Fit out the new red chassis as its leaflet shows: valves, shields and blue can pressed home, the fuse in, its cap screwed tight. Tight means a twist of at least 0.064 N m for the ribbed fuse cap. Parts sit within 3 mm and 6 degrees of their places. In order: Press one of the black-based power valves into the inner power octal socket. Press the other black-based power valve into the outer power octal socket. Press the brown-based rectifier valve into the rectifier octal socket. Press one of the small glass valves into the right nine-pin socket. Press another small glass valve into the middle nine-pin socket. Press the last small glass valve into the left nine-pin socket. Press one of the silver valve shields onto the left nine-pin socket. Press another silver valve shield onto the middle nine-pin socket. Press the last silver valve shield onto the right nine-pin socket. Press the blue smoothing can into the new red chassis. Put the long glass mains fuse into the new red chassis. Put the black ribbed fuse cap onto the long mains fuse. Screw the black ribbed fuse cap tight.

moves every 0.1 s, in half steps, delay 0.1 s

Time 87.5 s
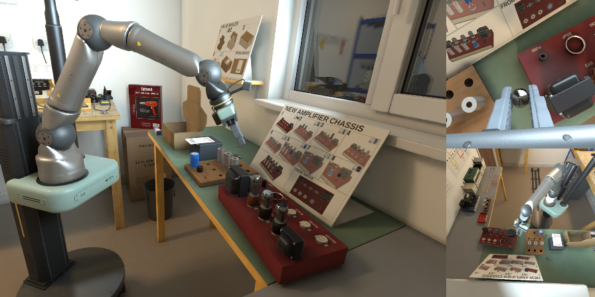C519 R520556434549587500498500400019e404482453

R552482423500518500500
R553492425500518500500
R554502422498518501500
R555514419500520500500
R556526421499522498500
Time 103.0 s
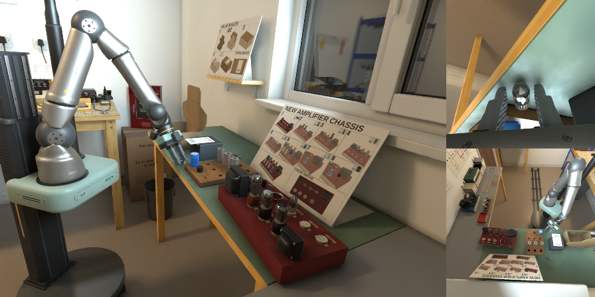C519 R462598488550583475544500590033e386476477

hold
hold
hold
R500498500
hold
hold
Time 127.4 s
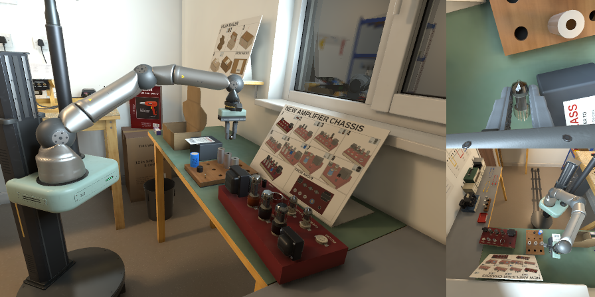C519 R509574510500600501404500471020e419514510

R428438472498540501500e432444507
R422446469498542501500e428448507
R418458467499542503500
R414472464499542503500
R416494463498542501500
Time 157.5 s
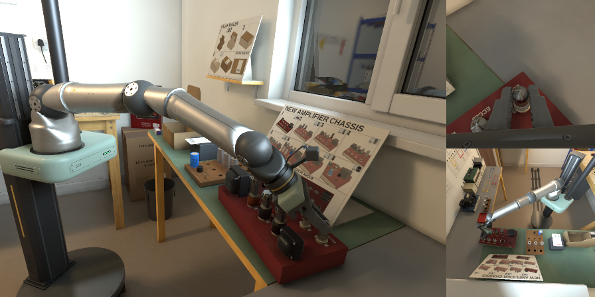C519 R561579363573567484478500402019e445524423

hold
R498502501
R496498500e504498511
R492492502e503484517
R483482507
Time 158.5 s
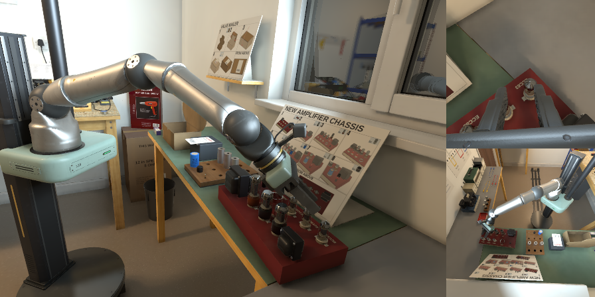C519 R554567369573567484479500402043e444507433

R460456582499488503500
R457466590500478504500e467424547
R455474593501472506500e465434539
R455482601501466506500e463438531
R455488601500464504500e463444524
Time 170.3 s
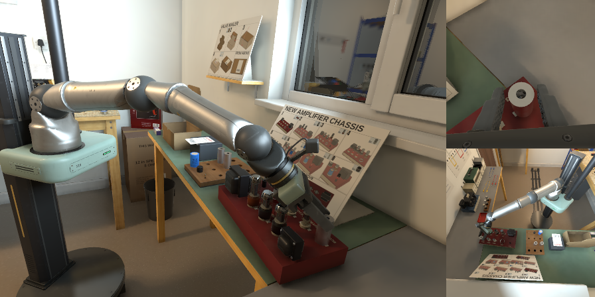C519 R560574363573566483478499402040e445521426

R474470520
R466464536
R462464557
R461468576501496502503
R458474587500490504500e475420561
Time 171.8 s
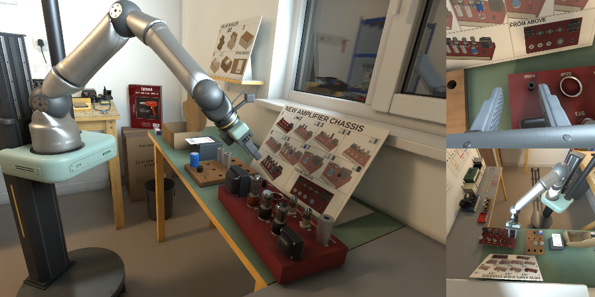C519 R526563429561575523538497408043e426471456

R452516600502460503500
R452520600503460501500
R452526600504462500500
R453532597504468500500
R460540586503478501500e500502521
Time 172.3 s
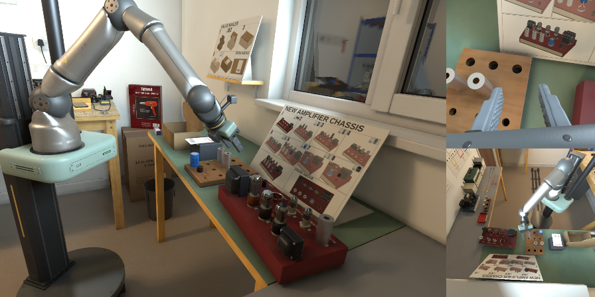C519 R513568457548575545569499427043e421466459

R469546574e504506523
R478542554500496500500e506508518
R490530531e509508511
R497518515
hold
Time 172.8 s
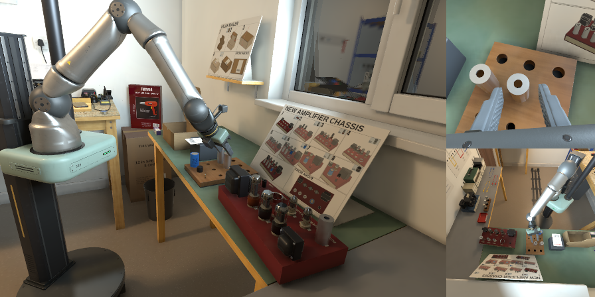C519 R507578472545575549574500433043e423468464

hold
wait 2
R504504502
R506510506
R510518513
R514522515
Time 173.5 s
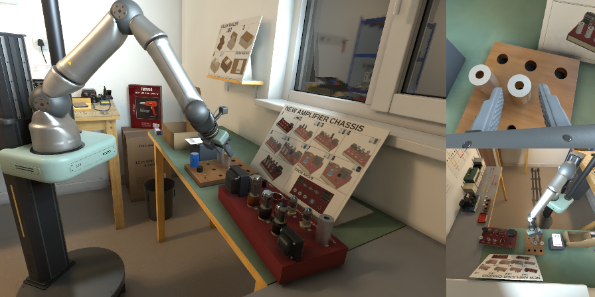C519 R507580473545575549574500433043e424469464

R513520514
R507514508
hold
hold
R500500500500500500460
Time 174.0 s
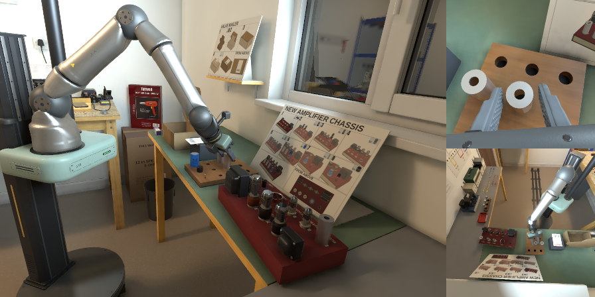C519 R510584476545575549574500433043e427472465

R500500500500500500460
R500500500500500500471
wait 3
R500494500
R502484496500502500500
R508466486500508500500
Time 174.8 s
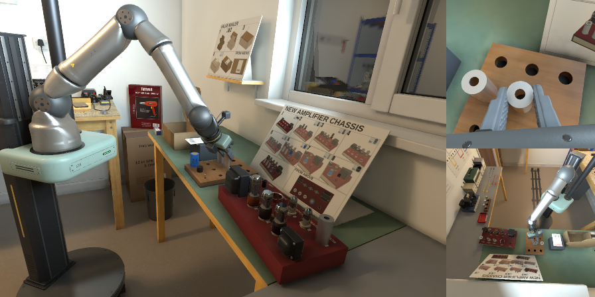C519 R510584476545575549574500433029e427472465

R513450474499516503500
R520442456498522504500
R529440439498528504500
R535444426498530504500
R539450419498530501500
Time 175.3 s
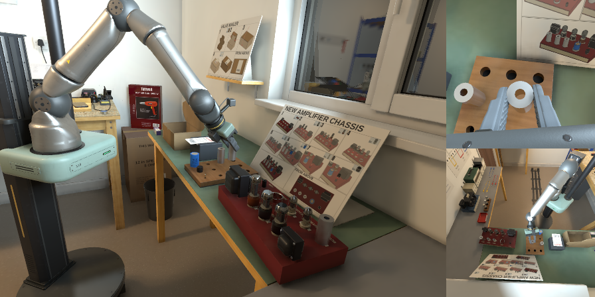C519 R515569464551576539559501420029e420465464

R542458413498530501500e502502499
R543464408498530501500e511510498
R545470407499530498500e516514491
R545474402499530498500e521518488
R545478402499530498500e526524485
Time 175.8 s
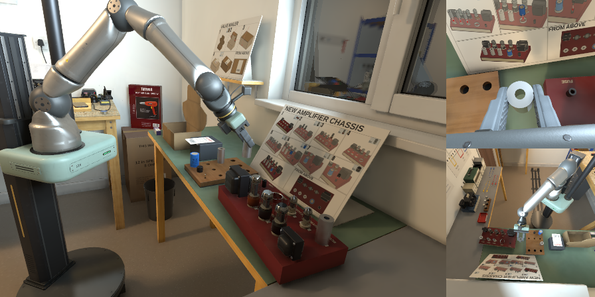C519 R526559442559577524537500407029e422467463

R546484401501530497500e528530481
R545488402500530496500e532534479
R543490403500526496500e533536476
R544494405500520496500
R545500407501514497500
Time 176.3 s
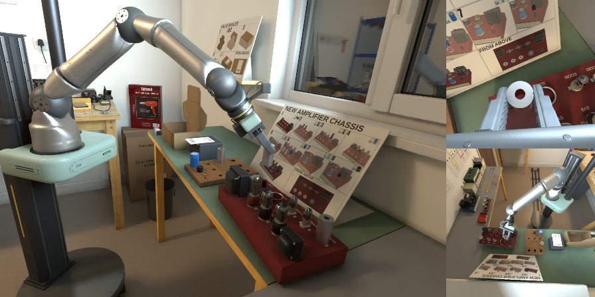C519 R538554414565576506510500400029e430476457

R543504408501508497500
R543506408
R542514409
R540522414
R533530430
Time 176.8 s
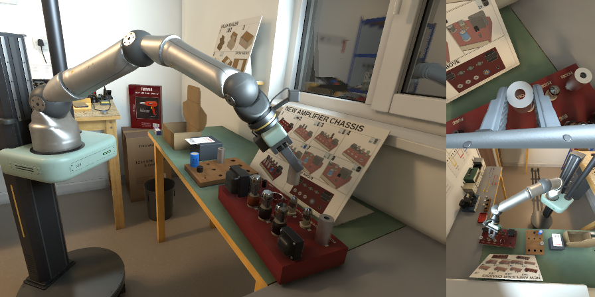C519 R551557386566575502503500400029e442499435

R526536445
R515540470499500498500
R506544487
R503540498
R502540499
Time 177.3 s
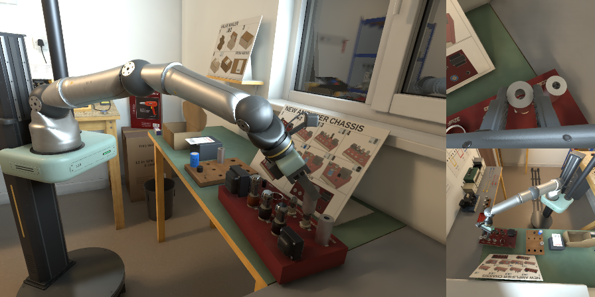C519 R556566376566575502503500400029e443512426

R500530500
R498520501
hold
R500502500
hold
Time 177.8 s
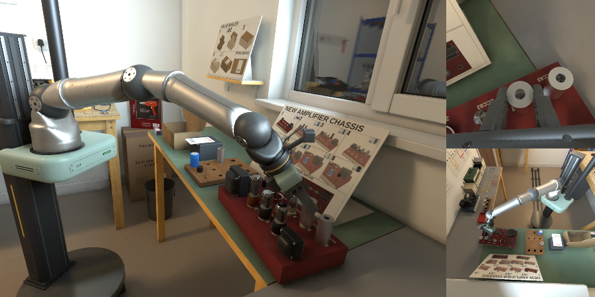C519 R556574376566575502503500400029e444514426

hold
R500500500
R501504502
R501508502
R501510502
R500510500e503508505
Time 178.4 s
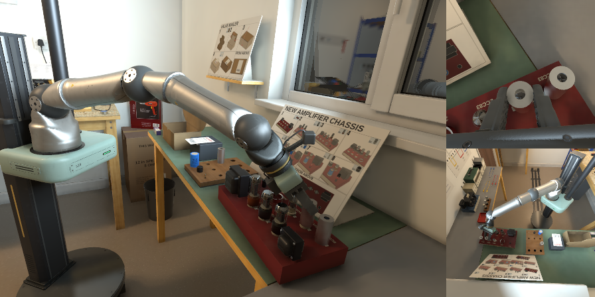C519 R556575376566575502503500400029e444515426

R500508500
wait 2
R500506500
R500504500
hold
R501502502
hold
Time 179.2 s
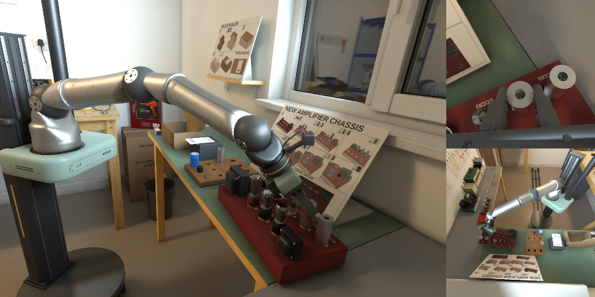C519 R556575376566575502503500400029e445516427

R498498501
R499500498
R501500497
hold
R502500499
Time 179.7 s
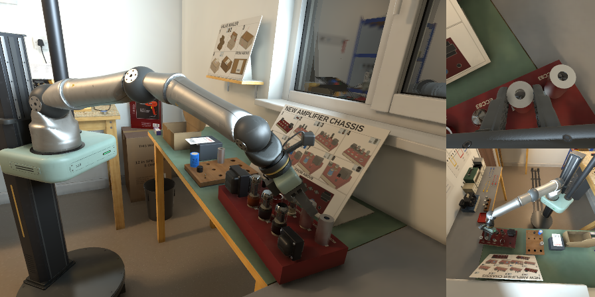C519 R556575376566575502503500400029e445516427

R503502501
R501504502
hold
R500502500
hold
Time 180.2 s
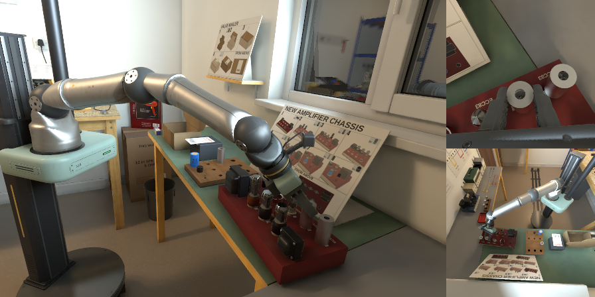C519 R556576376566575502503500400029e445516427

hold
R500504500
R500510500
R500516500
R500522500
R500530500
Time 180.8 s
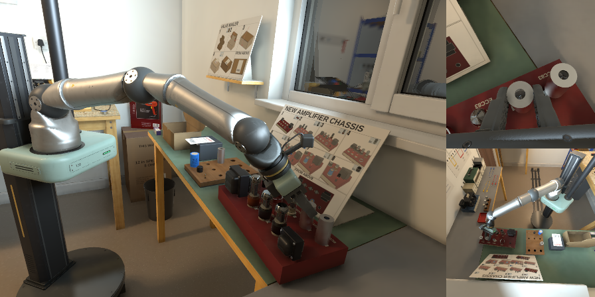C519 R556576376567574502503500400029e445516427

R500536500
R500538500
hold
R502532499
R502528499
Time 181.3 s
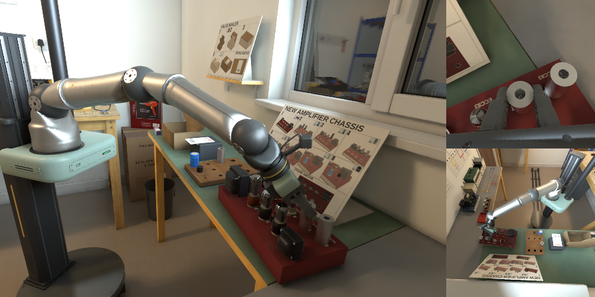C519 R556577376568573502503500400029e445516427

R500518500
R501508502
R501502502
R501496502
R501494502
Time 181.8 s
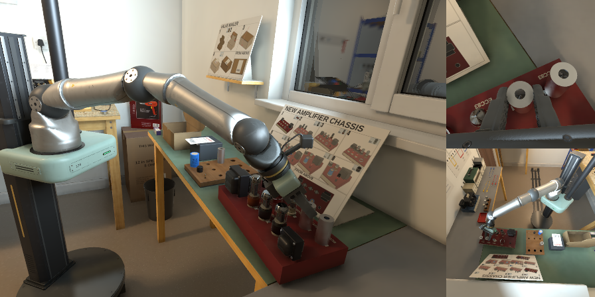C519 R556577376567574502502500400029e445515427

hold
hold
R501494502500498500510
R501494502500498500508
hold
R499502498
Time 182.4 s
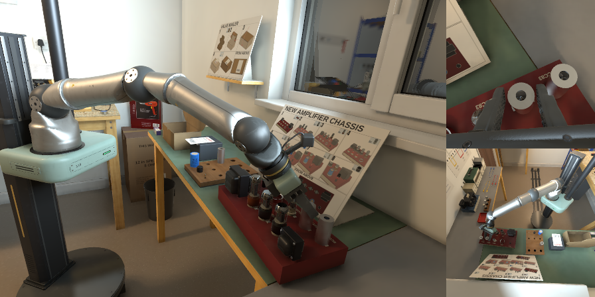C519 R556576376567574502503500400037e445515427

R496498498
R490490499
R481478504
R469466511
R457456525
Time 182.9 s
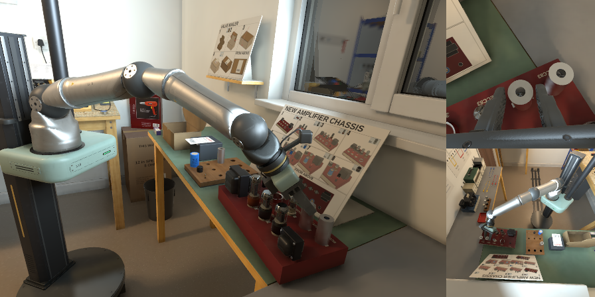C519 R554573376567574502503500400037e444511428

R447452545e477406560
R443452561499500503506
R439456575
R440462579500500500500
R442470583
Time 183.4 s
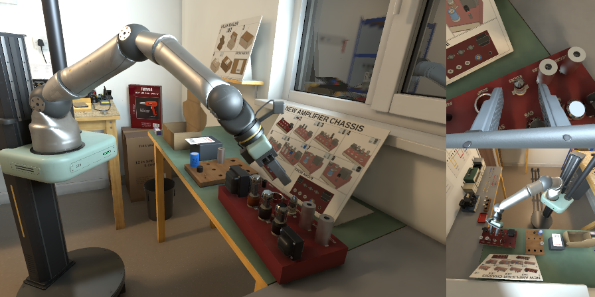C519 R539561390567575502503500400043e436485444

R444478586
R446482590500496504500
R446486594499490505500e450450550
R447492596497484506500
R449496599498482508500
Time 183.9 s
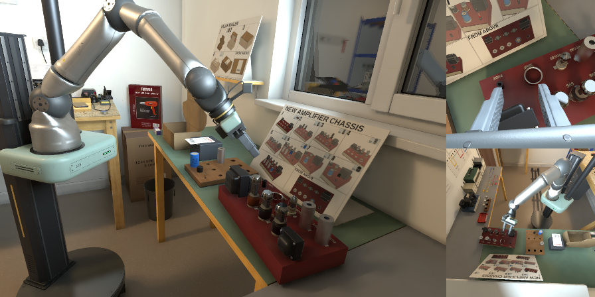C519 R524554414566575504507499400043e421466458

R452500595498480508500
R453504597498480508500
R455508598498480508500
R458512599498478508500
R460518598499478505500e474486527
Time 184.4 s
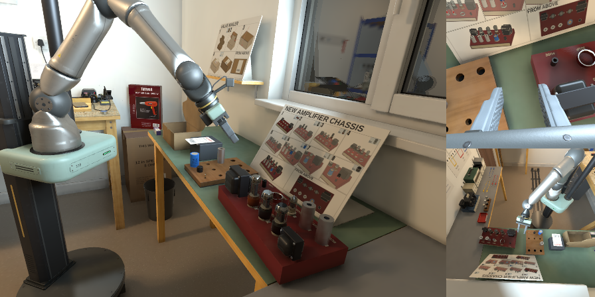C519 R510555441559580513525498403043e408457466

R462524597499478505500
R464530597500478507500
R470538596500476507500
R477550595499474505500
R486558583500476504500
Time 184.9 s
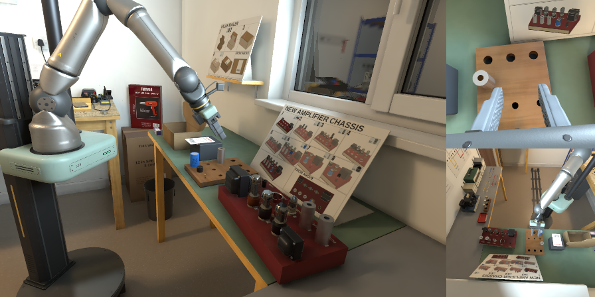C519 R499563471549584525548498412043e405456473

R497564567500478504500
R506554545499484503500e540530516
R506538526501490502500e529524513
R503520512
R504508502500498500500
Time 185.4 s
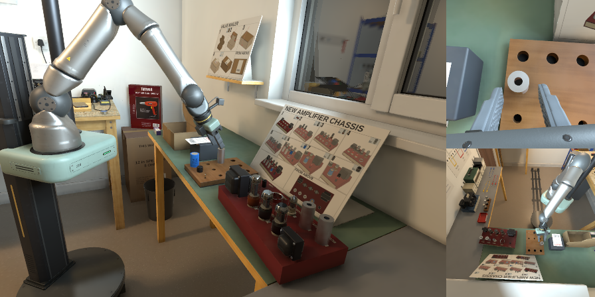C519 R499577485542585532561500421043e413462476

hold
R500500500
hold
R500502500
R503508501
R507516505
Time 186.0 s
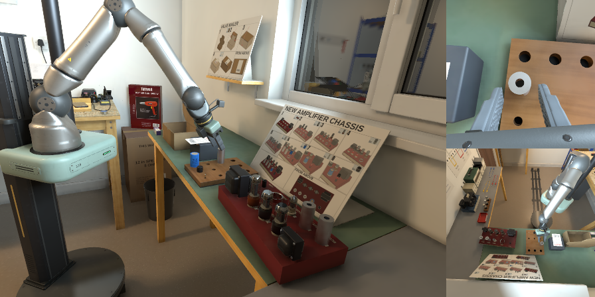C519 R500579485542585532561500421043e414463476

R511522510
R511526510
R512528509
R512522509
R509516507
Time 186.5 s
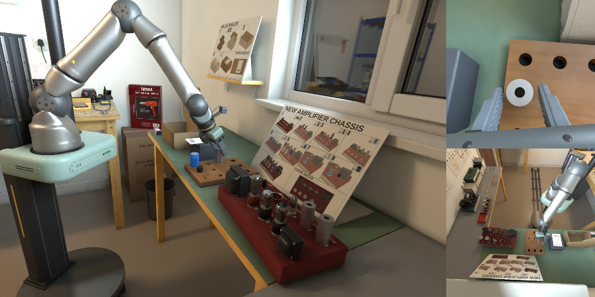C519 R503585488542585532561500421043e419466477

R504508502
hold
R500500500
R500500500500500500460
R500500500500500500460
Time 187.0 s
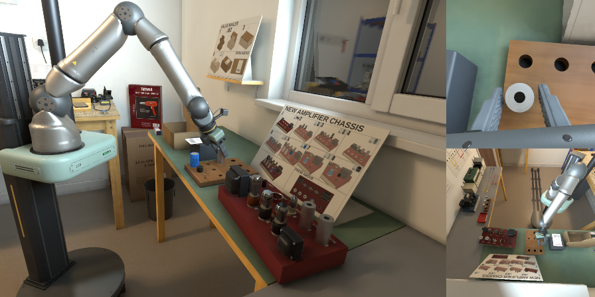C519 R503586488542585532561500421042e420468477

R500500500500500500471
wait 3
R500494500
R501484497
R506466487
R513448474
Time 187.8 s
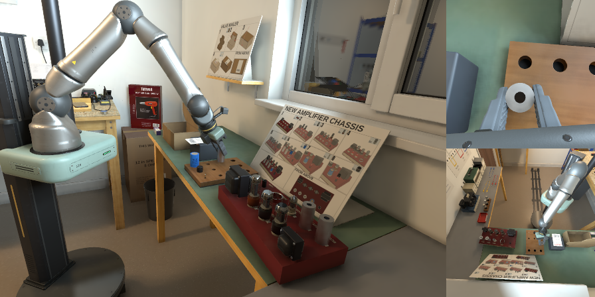C519 R504584488542585532561500421029e419467477

R521440457
R528438442
R535442429e500496484
R538450422e509504481
R540460418500502500500e518510476
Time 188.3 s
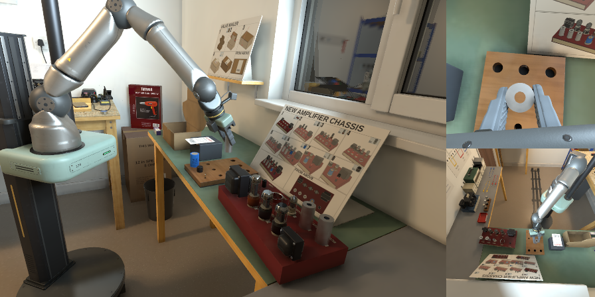C519 R511568473542585532561500421029e416464474

R542466413500504500500e523516472
R543470410500510500500e526520473
R545474407498516501500
R547480403499522503500
R548484400499526503500
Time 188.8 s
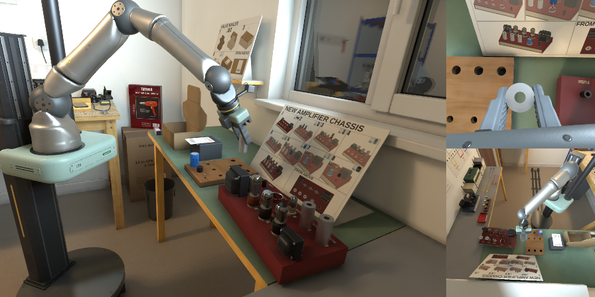C519 R523559448543586528553500415029e423468467

R548488400498526501500
R547490403497526499500
R547496403499526498500
R546500404500526500500e540552465
R547504406500526500500e539558463
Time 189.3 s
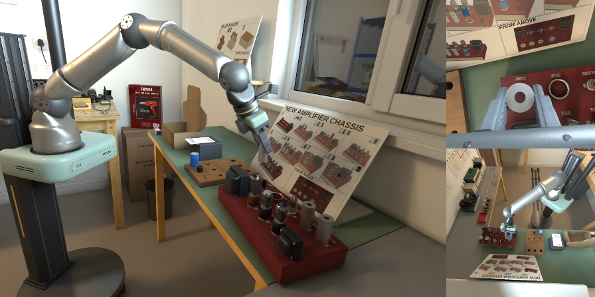C519 R536556420548587516531500405029e433479457

R546508408499526498500e535560456
R543514408500528496500
R542520413500528496500
R535528426500526496500
R527536443500522496500
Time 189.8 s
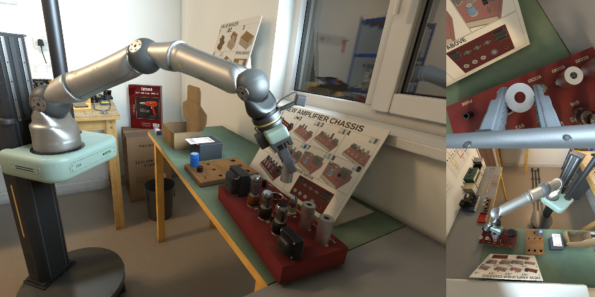C519 R548560395551586503505500400029e442496444

R515542466499514498500
R507544484499508498500
R502544496
R500540500500500500500
R500530500
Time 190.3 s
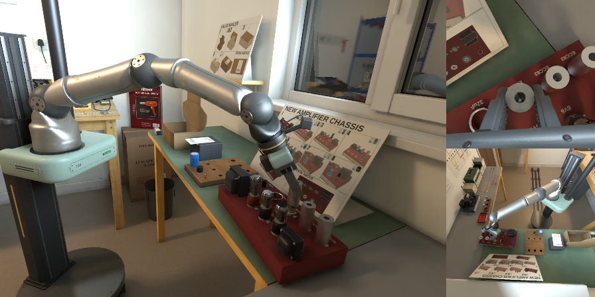C519 R551572388553585498496500400029e445506439

R500520500
hold
hold
R500500500
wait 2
R500502500
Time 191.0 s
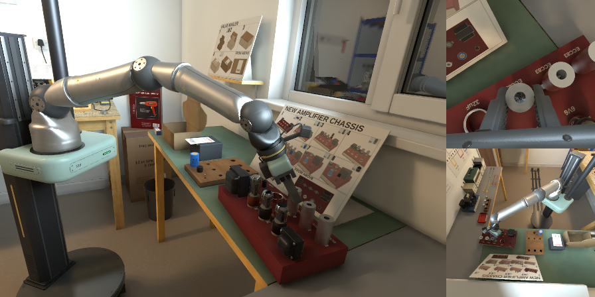C519 R551576388552585498496500400029e446508439

R498504501
R498508501
R501510502
R501510502
R500506500
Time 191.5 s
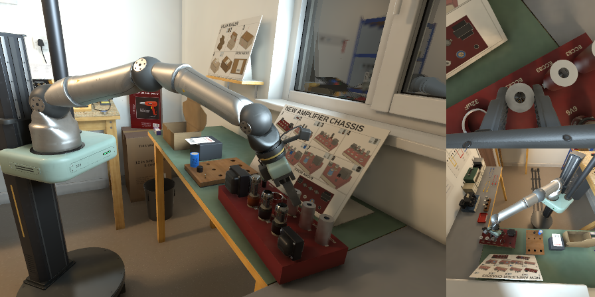C519 R551578389552585498496500400029e446509439

R500502500
hold
hold
R500504500
R500510500
R500516500
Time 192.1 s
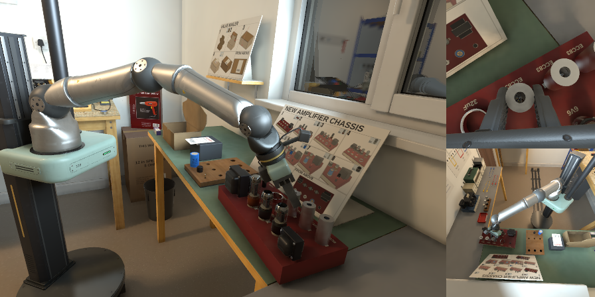C519 R551579389553585498496500400029e446509439

R500524500
R500532500
R500540500e506522503
R500542500
hold
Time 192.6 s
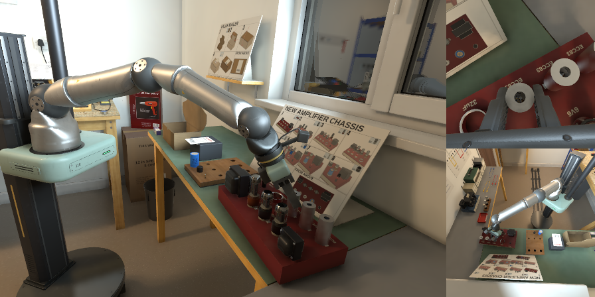C519 R551579389554584498496500400029e447510439

R500538500
R500532500
R500520500
R500510500
R500502500
R500496500
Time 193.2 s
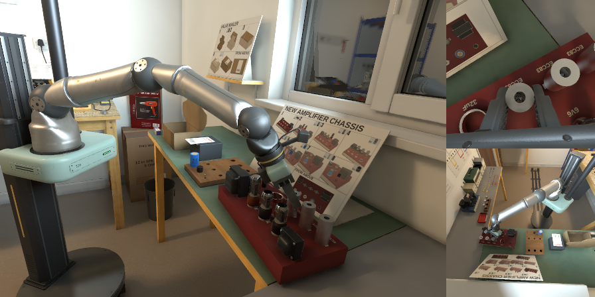C519 R551579389554584498496500400029e446509439

hold
R500494500
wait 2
R500494500500502500510
R500494500500502500508
hold
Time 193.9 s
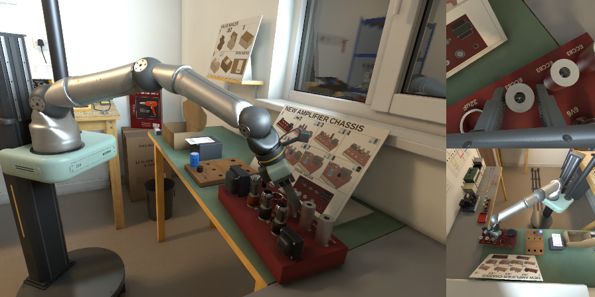C519 R551578389553584498496500400039e446509439

R500504500499500503500
R496498500
R493490500
R488478503500498500500
R478466506498492504500
